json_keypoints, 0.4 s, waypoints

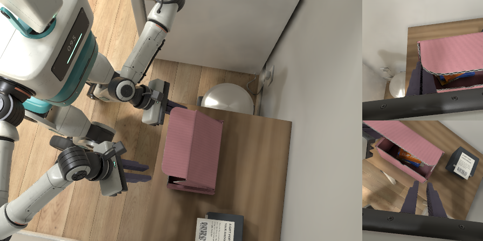R 464 -261 203, 49 20 -85, 58 -80 14, 20. L 528 -36 125, 76 15 -63, 21 -98 1, 2. Base. Camera 600 -348 1262, -8 24 -97, 94 35 1
{"right": {"points": [405.2, -284.9, 304.2, 452.6, -244.5, 199.7, 475.7, -276.7, 205.4]}, "left": {"points": [436.6, -54.2, 199.9, 530.5, -46.6, 124.7, 526.0, -25.1, 124.4]}, "base": [0.0, 0.0, 0.000]}

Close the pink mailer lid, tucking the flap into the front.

{"right": {"points": [407.0, -272.0, 334.5, 430.3, -219.9, 222.2, 488.6, -265.8, 238.8]}, "left": {"points": [436.5, -53.7, 199.6, 530.4, -45.4, 124.7, 526.2, -25.9, 124.3]}}
